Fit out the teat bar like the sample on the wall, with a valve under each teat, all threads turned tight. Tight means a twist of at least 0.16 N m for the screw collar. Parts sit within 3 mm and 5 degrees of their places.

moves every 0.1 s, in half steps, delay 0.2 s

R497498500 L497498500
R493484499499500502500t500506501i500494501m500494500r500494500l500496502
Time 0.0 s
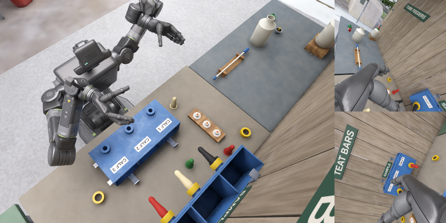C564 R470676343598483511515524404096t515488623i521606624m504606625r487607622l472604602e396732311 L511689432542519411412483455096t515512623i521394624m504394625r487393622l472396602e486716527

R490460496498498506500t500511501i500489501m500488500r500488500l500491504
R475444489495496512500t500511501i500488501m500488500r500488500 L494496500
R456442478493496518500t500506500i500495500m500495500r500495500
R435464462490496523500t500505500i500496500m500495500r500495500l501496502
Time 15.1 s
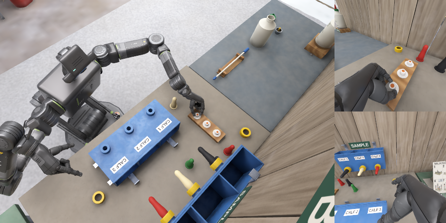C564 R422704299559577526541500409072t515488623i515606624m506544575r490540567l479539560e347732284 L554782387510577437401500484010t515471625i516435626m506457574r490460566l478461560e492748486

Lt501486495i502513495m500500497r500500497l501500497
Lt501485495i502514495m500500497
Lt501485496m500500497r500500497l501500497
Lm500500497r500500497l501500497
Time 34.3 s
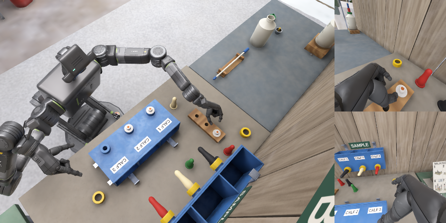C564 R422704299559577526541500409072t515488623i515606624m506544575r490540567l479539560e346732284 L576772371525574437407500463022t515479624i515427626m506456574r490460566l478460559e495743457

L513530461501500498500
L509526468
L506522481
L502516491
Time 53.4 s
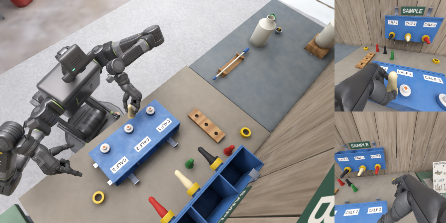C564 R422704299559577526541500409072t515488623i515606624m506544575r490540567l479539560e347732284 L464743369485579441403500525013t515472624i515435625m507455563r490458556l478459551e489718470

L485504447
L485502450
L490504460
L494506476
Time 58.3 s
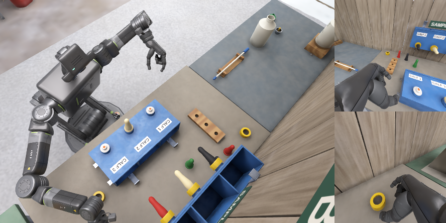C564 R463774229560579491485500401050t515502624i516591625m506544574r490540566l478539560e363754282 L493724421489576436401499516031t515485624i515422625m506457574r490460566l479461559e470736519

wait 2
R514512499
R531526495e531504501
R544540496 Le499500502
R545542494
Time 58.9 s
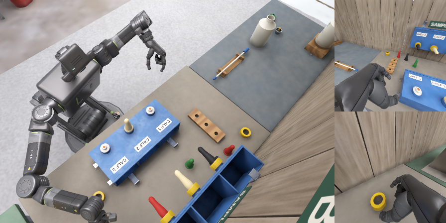C564 R464776229560579491485500401050t515502624i516591625m506544574r490540566l478539560e364755282 L493724421489576436401499516031t515485624i515422625m506457574r490460566l479461559e470736519

R535536496500500500500
R521530497
R511520499
R504514501
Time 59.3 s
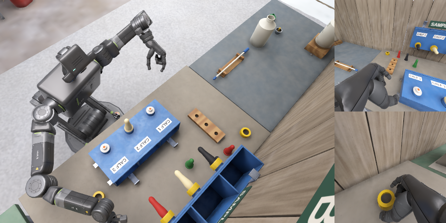C564 R472784228560579491485500401050t515502624i516591625m506544574r490540566l478539560e372757283 L493724421489576436401499516031t515485624i515422625m506457574r490460566l479461559e470736519

R500506500
hold
hold
hold
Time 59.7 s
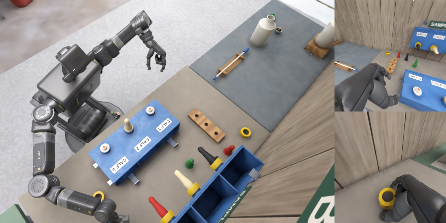C564 R473787228560579491485500401050t515502624i516591625m506544574r490540566l478539560e374758283 L493724421489576436401499516031t515485624i515422625m506457574r490460566l479461559e470736519

R500498503t500506500i500493500
R500500503
Ri500493500
Rt500505500i500494500
Rt500505500i500494500
Ri500495500
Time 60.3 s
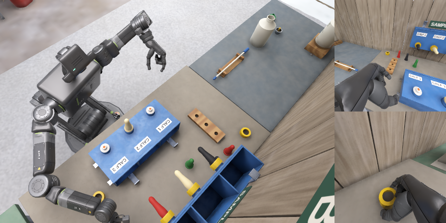C564 R474788228560579491485500401041t515508624i516584625m506544574r490540566l478539560e374758283 L493724421489576436401499516031t515485624i515422625m506457574r490460566l479461559e470736519

Rt500499500i500499500
Rt500506500i500494500m500500499r500500499l501500499
Rt501513499i501487499m500500497r500500497l501500497
Rt501519498i501483498
Rm500500497r500500497
Rt501519498i501482497m500500497r500500497l501500498
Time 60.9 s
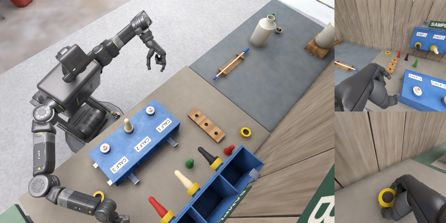C564 R474788228560579491485500401035t515511624i515579625m506544573r490540565l479539559e374758283 L493724421489576436401499516031t515485624i515422625m506457574r490460566l479461559e470736519

Rm500500497l501501498
R499492502i502482497m500500497r500500497l501501498
R499472504500496500500m500500497r500500497l500500498
R498446511500490500500
R494420532500482500500m500500497r500501497l500500498
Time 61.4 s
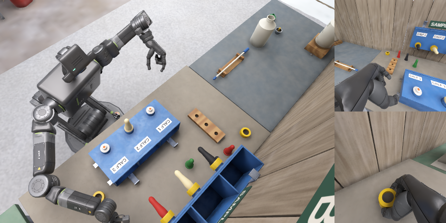C564 R474787228560579491485500401034t515512624i515578625m506544568r490540561l479540555e374758283 L493724421489576436401499516031t515485624i515422625m506457574r490460566l479461559e470736519

R489410552500474500500
R489410573500466500500e463470494
R489420583500462500500m500501498r499501499l500501499e463472494
R489430589500460500500
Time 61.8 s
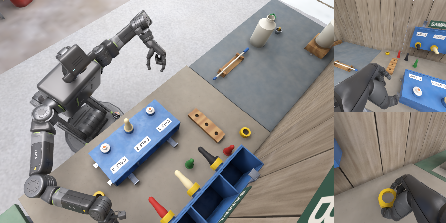C564 R473774234561579498496500400034t515512624i515578625m506544565r491541557l479540553e370754282 L493724421489576436401499516031t515485624i515422625m506457574r490460566l479461559e470736519

R489440589500460500500
R490444587500458500500r500502499l500501499
R490450584502458501500
R489456583503458500500
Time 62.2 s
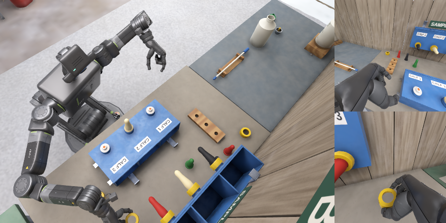C564 R471760251559579513522499403034t515512624i515578625m506545563r490541557l478541552e363750281 L493724421489576436401499516031t515485624i515422625m506457574r490460566l479461559e470736519

R490458581501458498500
R491462580500458500500
R492462583500458500500
R492464583500460500500e502488501
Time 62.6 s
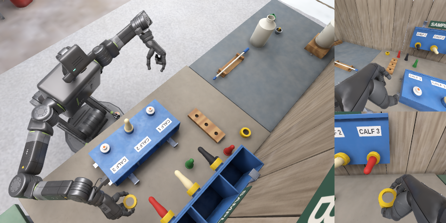C564 R469751268553579530549500413034t515512624i515578625m506545563r490543556l478542551e359748281 L493724421489576436401499516031t515485624i515422625m506457574r490460566l479461559e470736519

R492466583500460500500
R492464586500458500500
R492468586503458500500
R493468587503460500500
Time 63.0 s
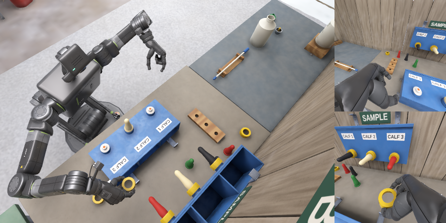C564 R467744285543580543571499430034t515512624i515578625m506545563r490543556l478542551e359746282 L493724421489576436401499516031t515485624i515422625m506457574r490460566l479461559e469735519

R491466590500460500500
R490466597500458500500
R490466600500458500500e537486503
R490468606500460500500e539484504
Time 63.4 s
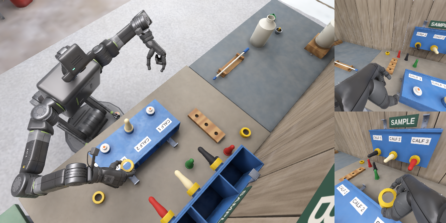C564 R465738303529579553588500453034t515512624i515578625m506545563r490543556l478542551e364745282 L493724421489576437401499516031t515485624i515422625m506457574r490460566l479461559e469736519

R489466610500462500500
R489466610500466500500
R490472600502472501500
R491478577503480500500
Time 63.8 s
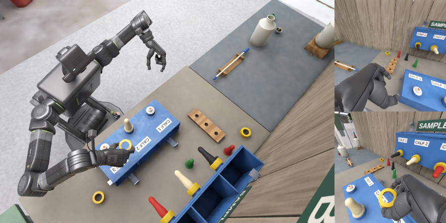C564 R462732324513580559598500479034t515512624i515578625m506545563r490543556l478542551e372742283 L493724421489576436401499516031t515485624i515422625m506457574r490460566l479461559e470736519

R492484552501488498500
R495490527500494500500
R495494514500496500500
hold
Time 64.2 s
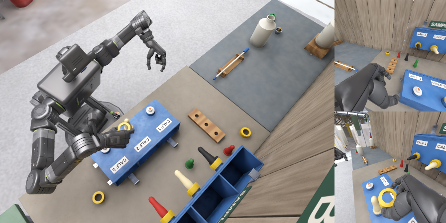C564 R460728340504579561600500494034t515512624i515578625m506545563r490543556l478542551e379740285 L493724421489576436401499516031t515485624i515422625m506457574r490460566l479461559e470736519

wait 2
R497498500
R497498503
R498500514
R502502528
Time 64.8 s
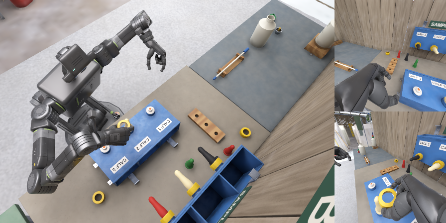C564 R460727342503579561600500495034t515512624i515578625m506545563r490543556l478542551e380740285 L493724421489576436401499516031t515485624i515422625m506457574r490460566l479461559e470736519

R501504541
R500504548500500497500
R500508540e506494502
R499514528
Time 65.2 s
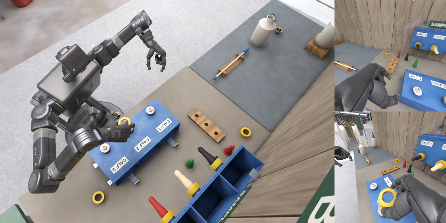C564 R460728347503579561600500495034t515512624i515578625m506545563r490543556l478542551e382740285 L493724421489576436401499516031t515485624i515422625m506457574r490460566l479461559e470736519

R498528514
R499542504
R498558499
R497568497
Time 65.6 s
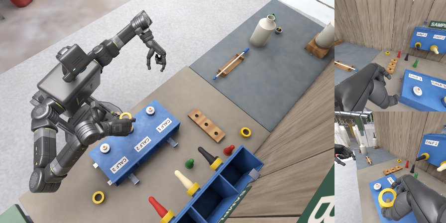C564 R461730353504579561600499495034t515512624i515578625m506545563r490543556l478542551e383740286 L493724421489576436401499516031t515485624i515422625m506457574r490460566l479461559e470736519

R497570500
R497562500
R497550500
R497542500
